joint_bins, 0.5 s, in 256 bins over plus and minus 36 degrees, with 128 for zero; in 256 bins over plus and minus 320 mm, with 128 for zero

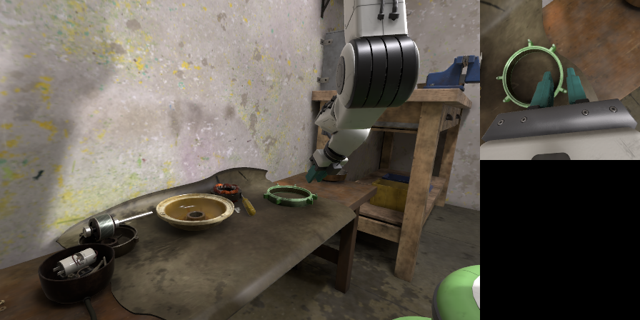R joints 48 -25 9 107 29 -48 139, 499 -279 543, 58 -30 -75, -46 -89 1, 26. Torso joints 372. Camera 115 520 766, 66 -73 -20, -74 -67 3

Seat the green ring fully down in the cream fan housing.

128 131 129 125 129 127 128 72 128
